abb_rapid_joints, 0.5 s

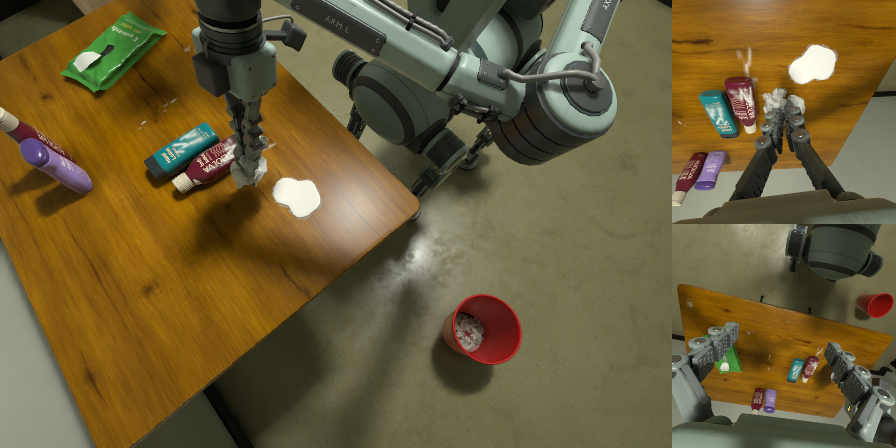R joints 132 50 -92 108 -53 109 -116, 410 -189 1032, 0 0 -100, 0 100 0, 116. L joints 88 25 -72 90 74 -102 71, 623 71 850, 25 4 -97, -18 98 0, 4. Torso joints 235. Camera 694 383 1267, -20 -29 -94, -76 65 -5
T_ROB_R: MoveAbsJ [132.4,49.6,-92.5,108.1,-53.3,108.8,-115.8], vmax, fine, tool0;
T_ROB_R: g_MoveTo 116.0;
T_ROB_L: MoveAbsJ [88.0,25.0,-72.1,90.1,73.7,-102.5,71.4], vmax, fine, tool0;
T_ROB_L: g_MoveTo 3.5;
Set_torso [235.2];

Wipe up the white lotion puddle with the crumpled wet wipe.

T_ROB_R: MoveAbsJ [132.5,49.5,-92.4,107.9,-53.2,108.9,-115.8], vmax, fine, tool0;
T_ROB_L: MoveAbsJ [82.7,35.5,-74.3,99.3,74.2,-99.5,75.4], vmax, fine, tool0;
T_ROB_L: g_MoveTo 6.1;
